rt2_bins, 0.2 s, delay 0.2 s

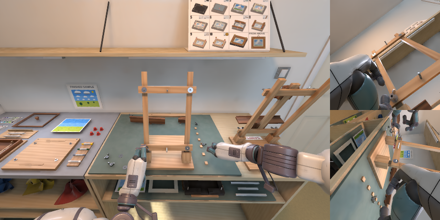R 676 -271 957, 77 -17 -61, 23 97 1, 20, tips 24 30 133, 25 86 135, 9 54 93. L 629 98 978, 96 -1 -26, -26 10 -96, 13, tips 25 -34 133, 26 -82 135, 8 -54 89. Base. Head 0 30. Camera 217 0 1442, 87 0 -50, 0 -100 0

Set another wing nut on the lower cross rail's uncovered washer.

0 133 130 126 130 135 126 209 128 127 128 128 129 128 128 128 128 128 128 128 128 128 128 225 127 128 128 128 128 128 128 127 129 128 128 128 128 128
